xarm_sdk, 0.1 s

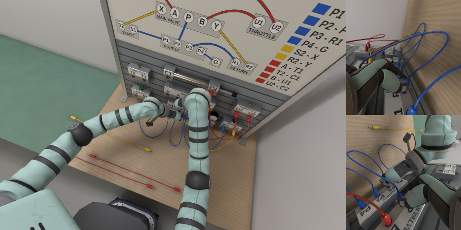R 675 -100 195, 54 -30 -79, 2 94 -34, 2, tips 12 30 104, 13 52 105, 5 38 53. L 671 -74 89, 54 -7 -84, -3 99 -10, 1, tips 10 -30 105, 14 -50 106, 5 -37 54. Base. Camera 255 -115 809, 50 8 -86, 33 -94 11
right.set_servo_cartesian([674.7, -99.9, 195.3, -156.4, 30.9, -168.7])
right.set_gripper_position(19)
right.move_thumb(12.1, 30.3, 104.3)
right.move_index(12.9, 51.5, 105.2)
right.move_middle(5.1, 37.7, 53.2)
left.set_servo_cartesian([671.0, -73.5, 88.6, -173.3, 32.6, -174.8])
left.set_gripper_position(16)
left.move_thumb(9.9, -29.8, 104.8)
left.move_index(13.5, -50.4, 105.8)
left.move_middle(5.0, -37.3, 53.7)
base.move(0.0, 0.0, 0.0)

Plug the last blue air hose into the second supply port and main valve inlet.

right.set_servo_cartesian([679.0, -100.0, 194.8, -156.4, 31.0, -168.7])
right.set_gripper_position(3)
right.move_thumb(13.0, 39.2, 101.7)
right.move_index(14.0, 43.1, 102.7)
right.move_middle(5.8, 37.9, 53.7)
left.set_servo_cartesian([675.3, -73.4, 89.1, -173.3, 32.7, -174.8])
left.set_gripper_position(0)
left.move_thumb(11.8, -42.3, 101.0)
left.move_index(15.1, -39.0, 101.9)
left.move_middle(5.0, -37.3, 53.5)
base.move(0.0, -0.3, 0.0)
